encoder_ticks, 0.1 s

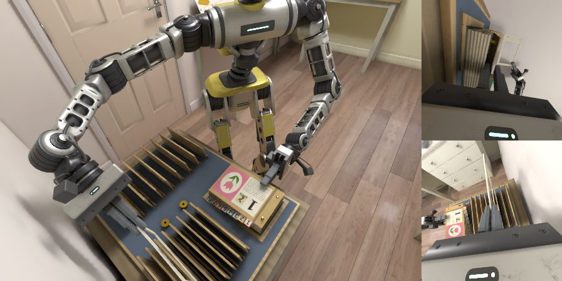R joints 76 66 -69 56 -59 65 -45, 583 -456 230, 56 49 -66, 51 -84 -19, 3. L joints 28 15 -63 82 0 4 -57, 481 -121 68, 54 -84 -5, 5 -3 100, 10. Torso joints 387. Base. Camera 804 -340 642, -69 14 -71, 28 96 -7
2910,2796,1268,2690,1378,2790,1535,3,2372,2216,1330,2978,2053,2088,1398,10,387,0,0,2048

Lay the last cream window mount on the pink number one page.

2904,2820,1260,2787,1393,2799,1672,0,2344,2246,1339,3036,2047,2070,1394,10,387,0,0,2048
